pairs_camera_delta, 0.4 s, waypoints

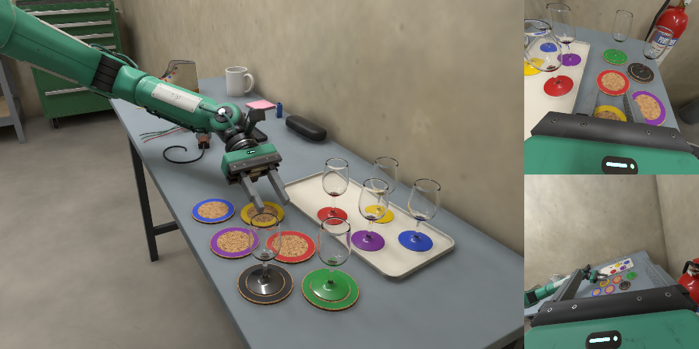R -267 -46 247, 83 -21 51, 53 59 -61, 110. L 18 52 768, 42 77 -48, -88 23 -41, 44. Camera 468, -1 -88 -48

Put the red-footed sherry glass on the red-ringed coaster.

R: position x=+0 y=+0 z=+0 rotation rx=+0.0 ry=+0.0 rz=+0.0 | L: position x=+58 y=-28 z=+70 rotation rx=-0.2 ry=-5.5 rz=-2.8
